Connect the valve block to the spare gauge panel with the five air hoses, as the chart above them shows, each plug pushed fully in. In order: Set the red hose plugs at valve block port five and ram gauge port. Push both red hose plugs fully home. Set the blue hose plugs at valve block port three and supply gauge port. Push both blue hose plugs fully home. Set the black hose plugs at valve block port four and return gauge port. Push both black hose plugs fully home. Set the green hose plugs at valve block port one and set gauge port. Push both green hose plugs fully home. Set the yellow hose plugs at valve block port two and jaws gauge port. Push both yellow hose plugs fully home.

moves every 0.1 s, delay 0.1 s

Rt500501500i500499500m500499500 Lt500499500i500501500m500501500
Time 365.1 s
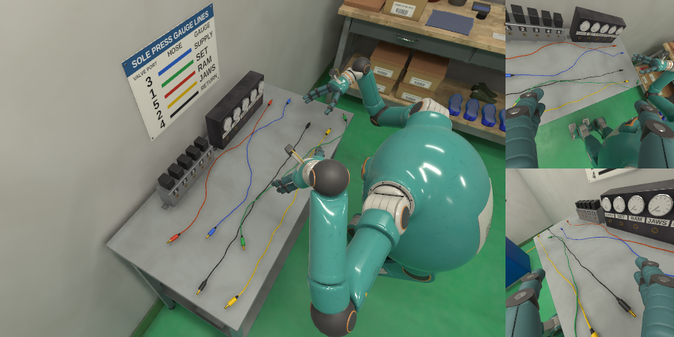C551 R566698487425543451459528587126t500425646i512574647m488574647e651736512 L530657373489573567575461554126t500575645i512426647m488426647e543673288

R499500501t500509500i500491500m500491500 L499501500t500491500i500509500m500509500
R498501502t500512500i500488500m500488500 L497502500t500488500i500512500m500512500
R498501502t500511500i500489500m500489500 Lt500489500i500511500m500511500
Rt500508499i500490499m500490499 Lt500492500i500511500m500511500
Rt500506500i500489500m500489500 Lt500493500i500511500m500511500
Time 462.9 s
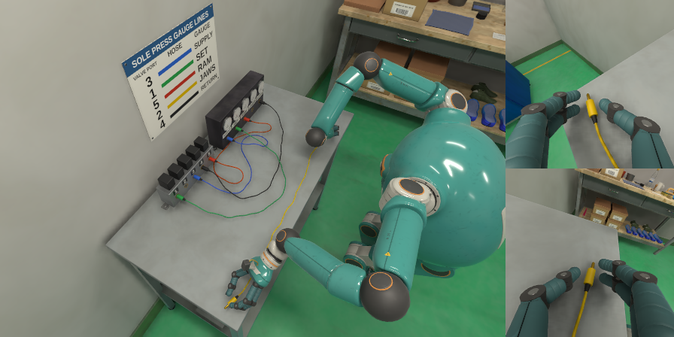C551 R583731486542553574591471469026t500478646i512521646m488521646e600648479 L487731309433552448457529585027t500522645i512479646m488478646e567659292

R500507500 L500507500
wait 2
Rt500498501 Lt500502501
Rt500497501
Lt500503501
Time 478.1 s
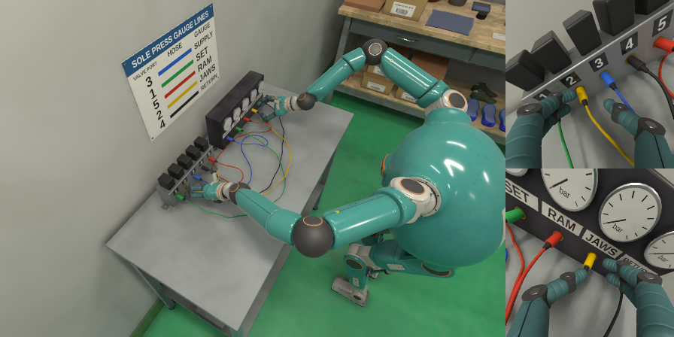C551 R511725509425554539512453588034t500478643i512527647m488531646e613651505 L450726403429554546570547554043t500529646i512472647m488466646e535661325

Rt500478503 Lm500506500
Rt500503500m500498500
Rt500512499
Rt500512499
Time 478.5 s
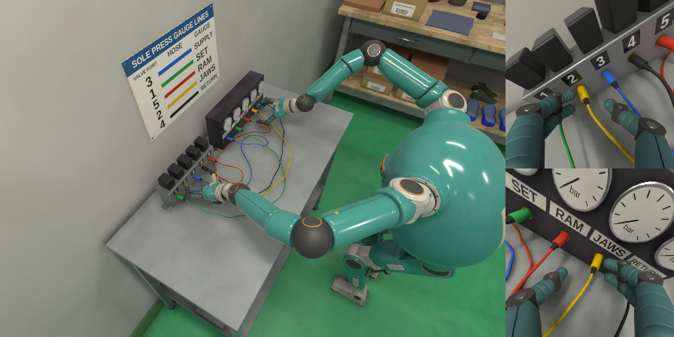C551 R510726508425554538511453588047t500464646i512528647m488528647e612651505 L449726402429554546570546554041t500529646i512472647m488471646e535661325

hold
hold
R502497499e501494498 L503497498
R507491496t500501500 L507492496
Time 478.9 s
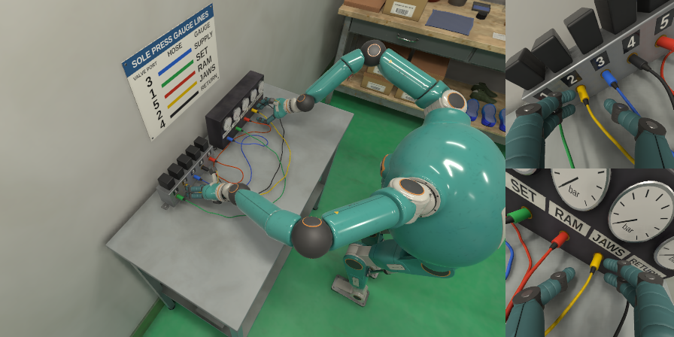C551 R510726508425554538511453588040t500470646i512528647m488528647e612651505 L449726402429554546570546554041t500529646i512472647m488472646e535661325

R514484493499500499500 L512484491499500499500
R522477493499500498500 L518477484498500498500
R527472495498500496500 L519472479498500496500
R530472498496500494500e528475512 L517473476497500493500
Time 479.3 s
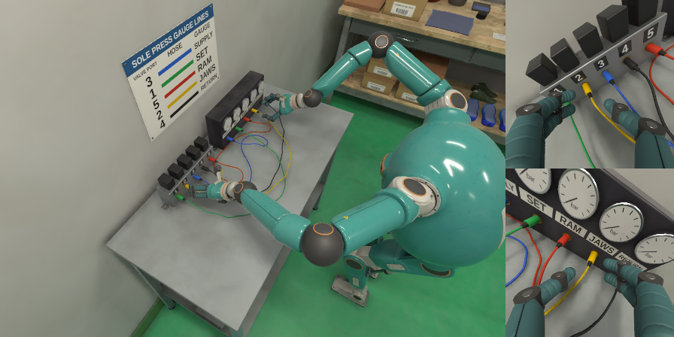C551 R518717505426556538510454588040t500471646i512528647m488528647e617644506 L455718397430556545571546553041t500529646i512472647m488472646e539657319

R529474501496500493500e530481515 L515476476496501492500
R526478503496500493500e528487515 L512479477496501493500
R520482503497500494500e522489510 L509482481496501494500
R515487503498500495500 L506487486497501496500
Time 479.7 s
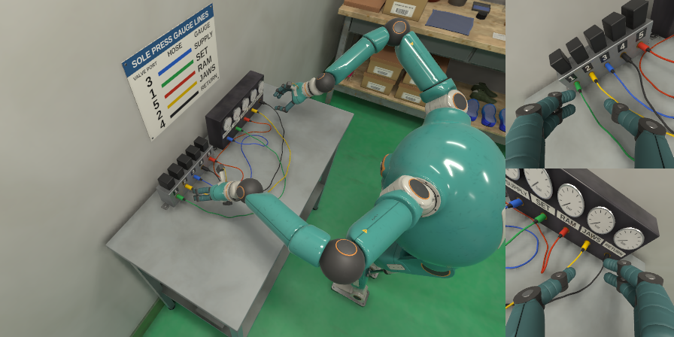C551 R531706506433566534506459591040t500471646i512528647m488528647e632634512 L462707385437566541576541550041t500529646i512472647m488472646e549655308

R509492502499500497500 L503493492499500497500
L501498497
hold
L500500500
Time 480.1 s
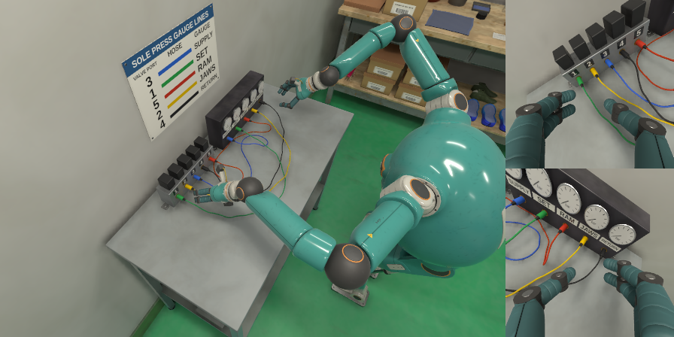C551 R534704506435568533505460592040t500471646i512528647m488528647e634632513 L463705383439568540577539550041t500529646i512472647m488472646e550656306

hold
hold
hold
hold
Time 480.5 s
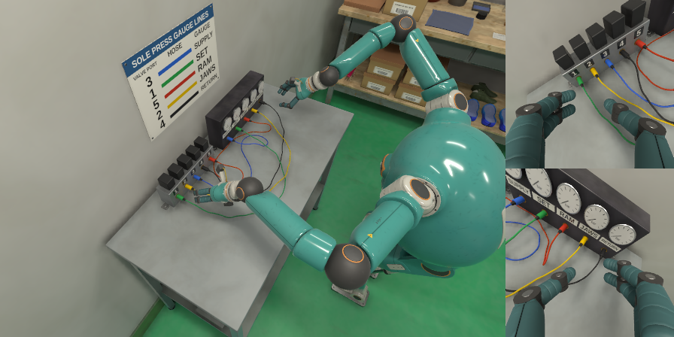C551 R533704506435568533505460592040t500471646i512528647m488528647e634632513 L463705383439568540577539550041t500529646i512472647m488472646e550656306

hold
hold
hold
hold
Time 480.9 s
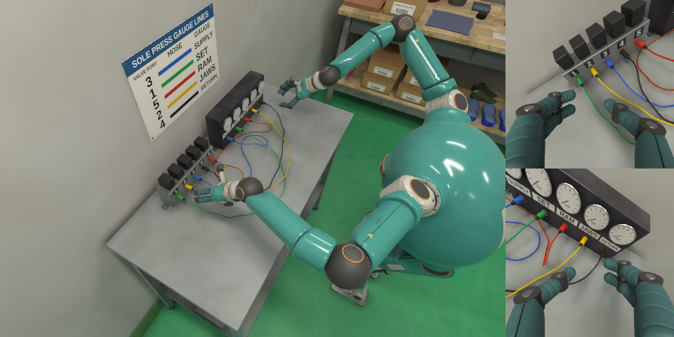C551 R533704506435568533505460592040t500471646i512528647m488528647e634632513 L463705383439568540577539550041t500529646i512472647m488472646e550656306

done
